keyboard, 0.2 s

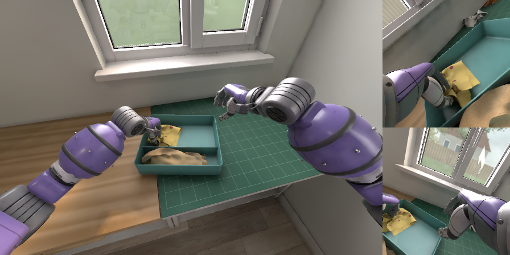R 96 302 386, -31 91 29, -15 -34 93, 39, tips 15 20 124, 21 74 126, 4 74 125, -13 74 122. L -150 476 413, 0 100 2, -15 2 -99, 20, tips 15 -29 124, 21 -64 125, 4 -65 125, -13 -64 122. Base. Head 2 45. Camera 515, 0 71 71, 100 0 0

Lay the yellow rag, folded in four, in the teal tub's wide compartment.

L> r1 s3 k3
